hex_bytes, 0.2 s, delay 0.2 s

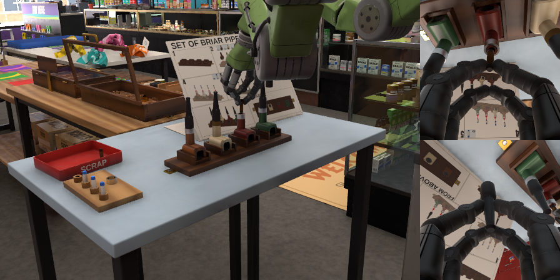R 144 218 1266, -34 94 3, -7 0 -100, 6, tips 19 -12 145, 18 11 146, -18 5 145, -18 -4 144. L 64 264 1146, -17 93 31, -88 0 -48, 4, tips 18 9 147, 18 -10 147, -18 -6 146, -18 5 146. Base. Camera 401, -1 32 95, 100 3 0

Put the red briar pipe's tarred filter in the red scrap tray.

800800800800800800FFF800800800800800800800800800800800800800800800800800800FFF800800800800800800800800800800800800800800800
